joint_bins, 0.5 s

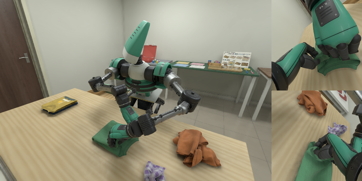R joints 95 -2 -75 75 77 -74 -8, 495 191 836, 1 -17 -99, 15 97 -17, 0, tips 16 44 122, 21 56 125, 4 56 125, -12 52 122, -28 54 109. L joints 87 49 -66 73 122 -74 -66, 603 189 836, -2 -24 -97, -13 96 -23, 3, tips 16 -41 122, 21 -60 126, 4 -59 125, -13 -54 122, -28 -55 109. Torso joints 134. Base. Camera 945 503 1286, -78 -49 -38, -53 85 -1

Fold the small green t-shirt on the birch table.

134 127 112 123 138 142 129 1 128 128 128 128 128 128 128 128 128 128 128 128 128 128 128 123 128 127 125 129 130 121 0 128 128 128 128 128 128 128 128 128 128 128 128 128 128 128 127 128 128 128
